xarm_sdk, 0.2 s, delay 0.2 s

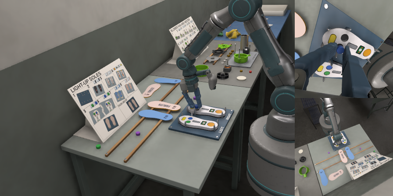R 446 44 857, -21 -9 -97, -89 -39 23, 20. Base. Camera -283 1122 1594, 63 -62 -46, -73 -67 -10
arm.set_servo_cartesian([446.1, 43.9, 857.0, 167.0, 0.2, -66.7])
arm.set_gripper_position(190)
base.move(0.0, 0.0, 0.0)

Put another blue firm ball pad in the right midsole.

arm.set_servo_cartesian([446.0, 43.5, 848.1, 167.2, 0.2, -66.7])
arm.set_gripper_position(153)
base.move(0.1, -0.1, 0.0)
